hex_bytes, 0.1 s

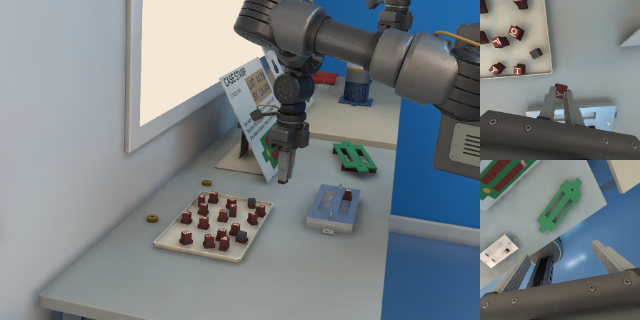R 431 228 1715, 0 100 0, 60 0 80, 110. L 142 478 1377, 0 100 0, 54 0 84, 15. Camera 561, 2 31 95, 100 -7 0

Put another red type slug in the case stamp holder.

80080080080080080000074C8E280980A807A51E86
